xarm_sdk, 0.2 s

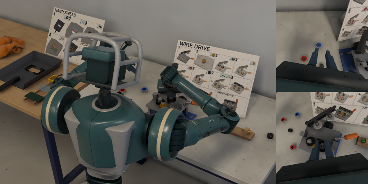R 519 -51 157, 50 16 -85, 31 -95 0, 17. L 663 201 155, 49 -31 -81, -54 -84 0, 25. Base. Camera -995 -629 1268, 74 37 -56, 41 -91 -6
right.set_servo_cartesian([518.5, -50.6, 157.0, 179.9, -31.8, 17.9])
right.set_gripper_position(135)
left.set_servo_cartesian([663.3, 201.2, 154.6, -179.7, -35.6, -32.6])
left.set_gripper_position(189)
base.move(0.0, 0.0, 0.0)

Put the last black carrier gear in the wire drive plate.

right.set_servo_cartesian([518.0, -51.6, 152.0, 180.0, -32.5, 17.9])
right.set_gripper_position(0)
left.set_servo_cartesian([663.2, 201.3, 154.7, -179.7, -35.6, -32.6])
base.move(-0.2, 0.0, 0.0)
